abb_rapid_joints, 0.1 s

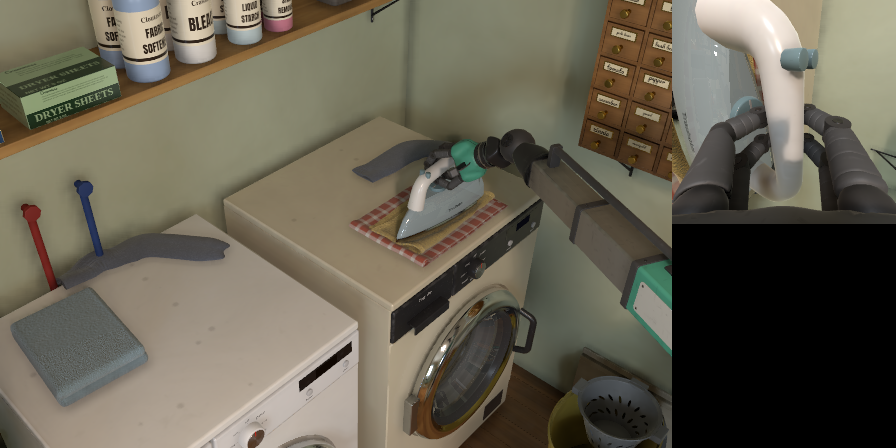R joints 28 149 149 36 -45 -46, 940 -349 123, 82 4 -57, 57 3 82, 1, tips 18 -12 145, 18 5 144, -18 8 145, -18 -8 145. Torso joints 783. Camera 73 839 1062, 57 -56 -60, -71 -70 -2
MoveAbsJ [27.6,148.6,148.6,36.3,-45.1,-46.2], vmax, fine, tool0;
g_MoveTo 1.1;
Set_thumb [18.4,-11.9,145.3];
Set_index [18.4,5.2,144.0];
Set_middle [-18.4,7.8,145.2];
Set_ring [-18.4,-8.3,145.1];
Set_torso [783.3];

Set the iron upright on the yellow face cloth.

MoveAbsJ [27.8,146.6,146.6,37.1,-44.7,-46.7], vmax, fine, tool0;
g_MoveTo 23.2;
Set_thumb [18.4,-21.2,146.9];
Set_index [18.4,21.2,146.8];
Set_middle [-18.4,21.0,146.8];
Set_ring [-18.4,-21.5,146.7];
